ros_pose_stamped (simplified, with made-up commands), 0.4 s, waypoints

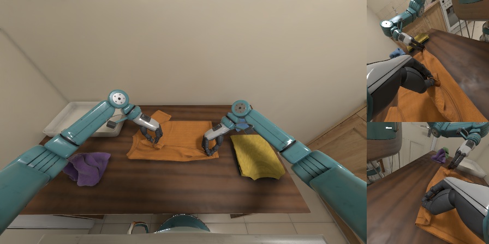R 409 -127 851, -44 0 -90, 0 100 0, 0, tips 16 46 121, 23 56 125, 3 53 123. L 454 137 881, -19 -1 -98, 4 100 -1, 0, tips 19 -45 121, 22 -59 125, 5 -53 123. Base. Head 0 49. Camera 149 0 1353, 66 0 -75, 0 -100 0
right_pose: {position: {x: 0.4091, y: -0.1266, z: 0.8515}, orientation: {x: 0.000, y: -0.975, z: -0.002, w: 0.224}}
right_gripper: {position: 0.0000}
right_thumb: {thumb_x: 0.0160, thumb_y: 0.0462, thumb_z: 0.1212}
right_index: {index_x: 0.0227, index_y: 0.0558, index_z: 0.1250}
right_middle: {middle_x: 0.0031, middle_y: 0.0529, middle_z: 0.1234}
left_pose: {position: {x: 0.4543, y: 0.1371, z: 0.8810}, orientation: {x: -0.021, y: -0.995, z: 0.005, w: 0.093}}
left_gripper: {position: 0.0000}
left_thumb: {thumb_x: 0.0185, thumb_y: -0.0450, thumb_z: 0.1213}
left_index: {index_x: 0.0216, index_y: -0.0588, index_z: 0.1252}
left_middle: {middle_x: 0.0046, middle_y: -0.0527, middle_z: 0.1231}
base: {forward: 0.0000, left: 0.0000, turn_left: 0.000}
head: {pan: -0.001, tilt: 0.849}

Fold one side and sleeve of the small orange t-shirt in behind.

right_pose: {position: {x: 0.4229, y: -0.1262, z: 0.8375}, orientation: {x: -0.001, y: -0.948, z: 0.000, w: 0.319}}
right_thumb: {thumb_x: 0.0196, thumb_y: 0.0730, thumb_z: 0.1059}
right_index: {index_x: 0.0189, index_y: 0.0321, index_z: 0.1128}
right_middle: {middle_x: 0.0045, middle_y: 0.0438, middle_z: 0.1186}
left_pose: {position: {x: 0.4837, y: 0.1373, z: 0.8524}, orientation: {x: -0.061, y: -0.988, z: 0.011, w: 0.140}}
left_thumb: {thumb_x: 0.0199, thumb_y: -0.0720, thumb_z: 0.1060}
left_index: {index_x: 0.0194, index_y: -0.0338, index_z: 0.1130}
left_middle: {middle_x: 0.0046, middle_y: -0.0456, middle_z: 0.1194}
base: {forward: -0.0001, left: 0.0000, turn_left: 0.000}
head: {pan: 0.001, tilt: 0.850}
